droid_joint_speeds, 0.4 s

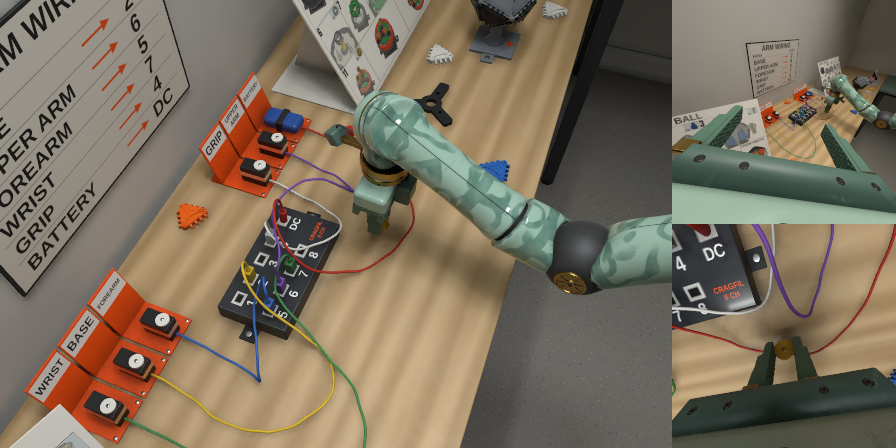R joints 48 3 7 76 58 -149 54, 574 -300 49, 5 -1 -100, -3 -100 1, 25. L joints 14 66 27 126 -89 66 -45, 454 296 404, 65 -72 -24, -76 -63 -18, 110. Torso joints 302. Base. Camera 392 231 826, 25 -52 -82, -92 -39 -4

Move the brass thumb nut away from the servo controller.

[-0.61, 0.21, 0.01, 0.96, -0.02, 0.54, -0.32, 1.00, 0.00, 0.00, 0.00, 0.00, 0.00, 0.00, 0.00, 0.00, 0.000, 0.000, 0.000, 0.000]
